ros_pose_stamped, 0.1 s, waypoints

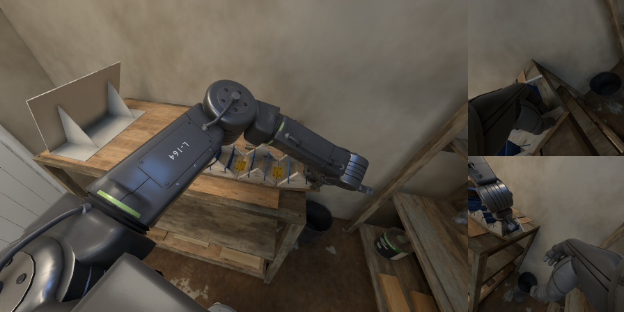R 449 -292 201, 7 30 -95, 92 34 18, 48, tips 13 9 105, 18 69 106, 3 70 105, -11 70 102, -23 72 92. L 563 -25 62, -4 15 -99, -97 -24 0, 0, tips 13 -29 105, 14 -46 106, 5 -37 57, -8 -33 52, -17 -33 46. Base. Head 28 44. Camera 127 35 535, 64 34 -69, 47 -89 0
right_pose: {position: {x: 0.4490, y: -0.2915, z: 0.2012}, orientation: {x: -0.556, y: -0.816, z: -0.147, w: 0.056}}
right_gripper: {position: 0.0477}
right_thumb: {thumb_x: 0.0128, thumb_y: 0.0092, thumb_z: 0.1046}
right_index: {index_x: 0.0179, index_y: 0.0690, index_z: 0.1057}
right_middle: {middle_x: 0.0029, middle_y: 0.0699, middle_z: 0.1052}
right_ring: {ring_x: -0.0109, ring_y: 0.0701, ring_z: 0.1018}
right_little: {little_x: -0.0232, little_y: 0.0716, little_z: 0.0915}
left_pose: {position: {x: 0.5628, y: -0.0248, z: 0.0624}, orientation: {x: -0.785, y: 0.615, z: 0.062, w: 0.049}}
left_gripper: {position: 0.0000}
left_thumb: {thumb_x: 0.0128, thumb_y: -0.0292, thumb_z: 0.1046}
left_index: {index_x: 0.0136, index_y: -0.0463, index_z: 0.1058}
left_middle: {middle_x: 0.0051, middle_y: -0.0368, middle_z: 0.0575}
left_ring: {ring_x: -0.0083, ring_y: -0.0334, ring_z: 0.0516}
left_little: {little_x: -0.0174, little_y: -0.0327, little_z: 0.0463}
base: {forward: 0.0000, left: 0.0000, turn_left: 0.000}
head: {pan: 0.484, tilt: 0.763}

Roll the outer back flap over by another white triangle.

right_pose: {position: {x: 0.4488, y: -0.2913, z: 0.2014}, orientation: {x: -0.554, y: -0.819, z: -0.144, w: 0.054}}
right_gripper: {position: 0.0473}
right_thumb: {thumb_x: 0.0129, thumb_y: 0.0095, thumb_z: 0.1045}
right_index: {index_x: 0.0179, index_y: 0.0692, index_z: 0.1057}
right_middle: {middle_x: 0.0030, middle_y: 0.0693, middle_z: 0.1059}
right_ring: {ring_x: -0.0109, ring_y: 0.0703, ring_z: 0.1018}
right_little: {little_x: -0.0231, little_y: 0.0715, little_z: 0.0915}
left_pose: {position: {x: 0.5574, y: -0.0027, z: 0.1048}, orientation: {x: -0.786, y: 0.616, z: 0.041, w: 0.029}}
left_thumb: {thumb_x: 0.0160, thumb_y: -0.0584, thumb_z: 0.0905}
left_index: {index_x: 0.0199, index_y: -0.0161, index_z: 0.0882}
left_middle: {middle_x: 0.0051, middle_y: -0.0368, middle_z: 0.0553}
left_ring: {ring_x: -0.0083, ring_y: -0.0335, ring_z: 0.0500}
left_little: {little_x: -0.0173, little_y: -0.0326, little_z: 0.0446}
head: {pan: 0.474, tilt: 0.765}
